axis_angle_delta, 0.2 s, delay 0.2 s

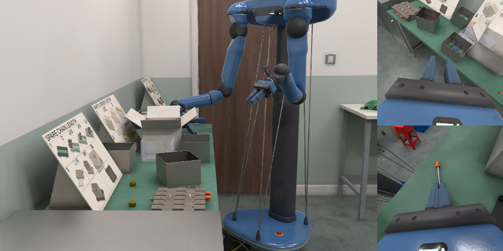R 416 -234 20, 0 78 -63, 100 0 0, 3. L 485 287 265, 82 -8 -57, -10 -99 0, 25. Base. Camera 1809 1542 512, -60 -78 -19, -79 61 -1

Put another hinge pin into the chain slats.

right position: 0.0 0.0 0.3; gripper: 1.9
left position: -0.3 -2.2 -1.0; rotation: 0.26 0.49 -0.83 4.7
base: 0.0 0.0 0.0
